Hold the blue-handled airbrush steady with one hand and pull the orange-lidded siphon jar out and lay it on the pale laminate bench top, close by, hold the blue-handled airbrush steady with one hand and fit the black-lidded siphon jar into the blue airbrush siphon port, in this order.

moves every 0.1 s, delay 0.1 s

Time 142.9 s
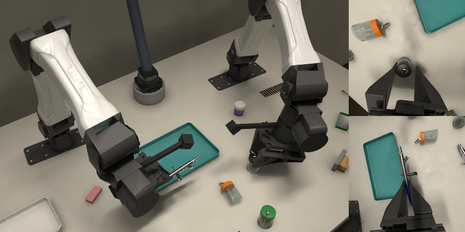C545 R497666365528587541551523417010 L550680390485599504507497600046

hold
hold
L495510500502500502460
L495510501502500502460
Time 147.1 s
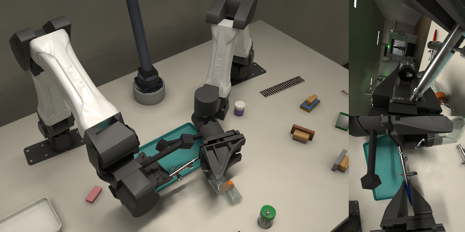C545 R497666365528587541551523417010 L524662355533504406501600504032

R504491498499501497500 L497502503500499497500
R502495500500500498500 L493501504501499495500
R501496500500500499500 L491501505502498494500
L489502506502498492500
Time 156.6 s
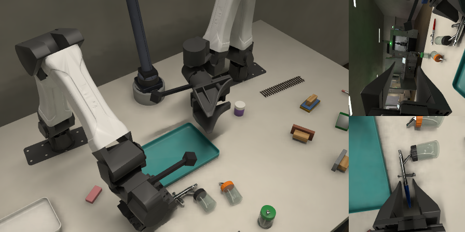C545 R498685362525593526558507419028 L521651389538505408509599509056

hold
hold
R496494505
R495477504501498503503
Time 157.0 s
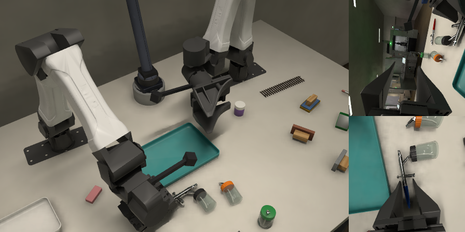C545 R499685361525593525558506419028 L521651389538505408509599509056

R489461504
R483445503500498503514
R476432501497498500500
R469429504496499499506
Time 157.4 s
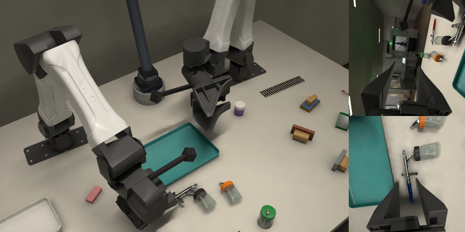C545 R497680363523593528558510419044 L521651389538505408509599509056

R464438504496501500500
R466453504497501501500
R474468504
hold
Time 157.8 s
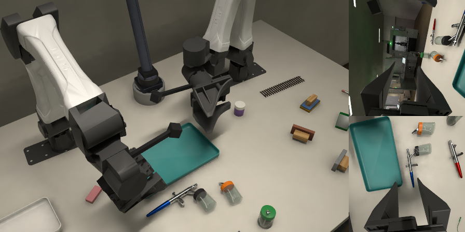C545 R490664363525594524557505418050 L521651389538505408509599509056

hold
hold
hold
hold
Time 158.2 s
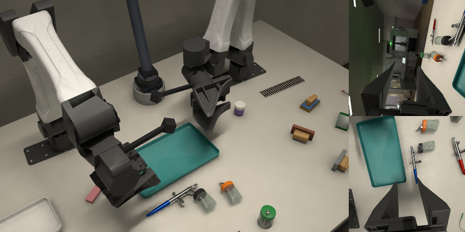C545 R487662364523594525557508418050 L521651389538505408509599509056

hold
hold
hold
hold
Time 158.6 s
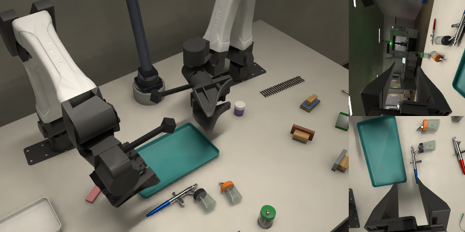C545 R487662365523594526557508419050 L521651389538505408509599509056

hold
hold
hold
hold
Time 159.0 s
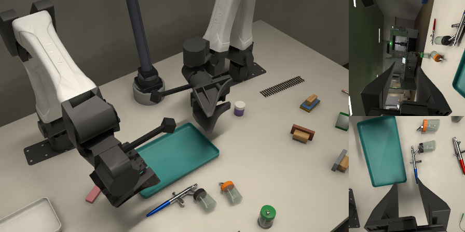C545 R487662365523594526557508419050 L521651389538505408509599509056

done
